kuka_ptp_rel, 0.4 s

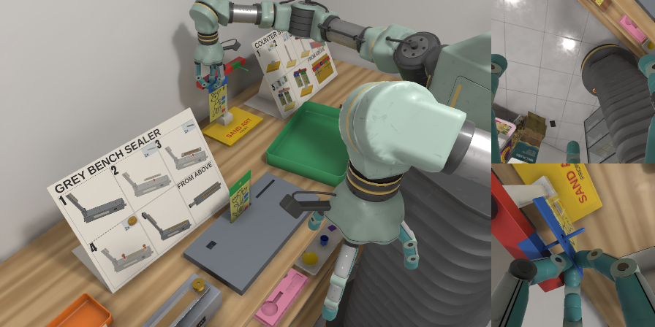R joints 53 85 -43 64 -140 119 64, 343 -722 221, -1 -4 -100, 61 80 -4, 1, tips 0 -8 146, 9 5 146, -7 3 144. L joints 117 22 -97 78 -108 122 -75, 532 108 413, 0 0 -100, 0 -100 0, 142, tips 0 82 147, 71 -41 147, -71 -41 147. Torso joints 418. Base. Camera 823 329 892, -37 -65 -66, -86 51 -1

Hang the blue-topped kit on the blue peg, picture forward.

R: GRIP(9.2)
R: SET_thumb({thumb_x 0.0, thumb_y -8.4, thumb_z 1.4})
R: SET_index({index_x 8.0, index_y 5.8, index_z 2.7})
R: SET_middle({middle_x -7.7, middle_y 3.3, middle_z 1.6})
